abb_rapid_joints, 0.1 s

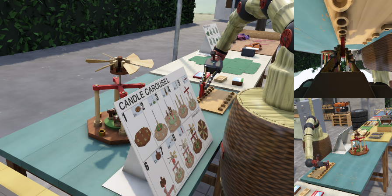R joints 81 66 21 45 26 101 22, 240 -542 76, 31 79 -53, -93 36 0, 13. Torso joints 318. Base. Camera 352 740 500, 13 -92 -38, -99 -16 5
MoveAbsJ [80.7,65.6,20.8,45.4,25.9,100.6,22.4], vmax, fine, tool0;
g_MoveTo 12.6;
Set_torso [318.0];
Set_base [0.0,0.0,0.0];

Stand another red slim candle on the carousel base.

MoveAbsJ [80.7,64.0,21.0,46.5,25.9,100.8,22.6], vmax, fine, tool0;
g_MoveTo 0.3;
Set_base [0.1,0.1,0.0];
